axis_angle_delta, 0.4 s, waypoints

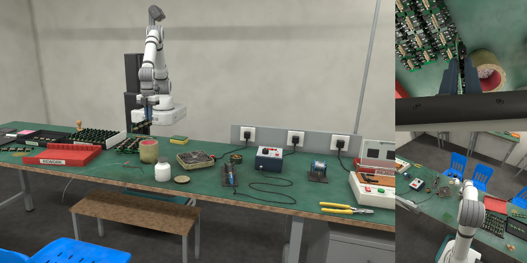R 218 -511 196, 0 -1 -100, 100 -6 0, 8. Base. Camera 915 -1795 569, -30 91 -30, 95 32 0

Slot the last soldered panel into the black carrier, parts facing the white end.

position: 0.1 0.1 0.1; rotation: -0.84 0.53 0.01 0.1; gripper: 0.0
base: -7.5 0.0 -0.5
